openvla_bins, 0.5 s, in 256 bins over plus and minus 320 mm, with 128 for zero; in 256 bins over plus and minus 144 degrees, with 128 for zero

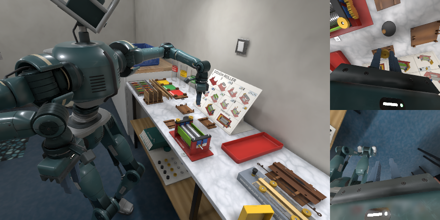R -255 204 488, -4 87 48, -16 47 -87, 25. L 196 -48 1044, -4 88 48, 7 -47 88, 22. Base. Camera 597, 4 -88 -48

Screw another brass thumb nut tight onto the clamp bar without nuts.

128 128 128 128 128 128 58 130 154 81 129 99 112 0 128 128 128
